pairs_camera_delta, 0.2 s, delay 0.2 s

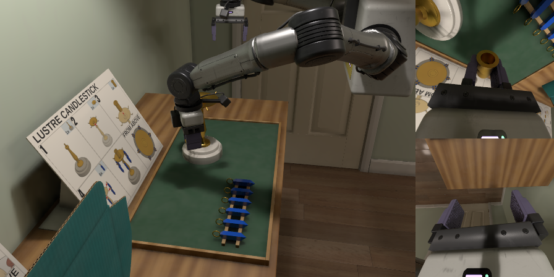R 75 -354 1376, 0 88 48, -100 -2 4, 94. L -40 7 1061, 7 86 51, 22 49 -84, 28. Base. Camera 676, -3 -86 -50

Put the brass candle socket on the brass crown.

R: position x=+0 y=+0 z=+0 | L: position x=+7 y=-44 z=-15 rotation rx=+3.0 ry=-9.0 rz=-15.7 grip=-28 | base forward=+0 left=+0 turn_left=+0.0
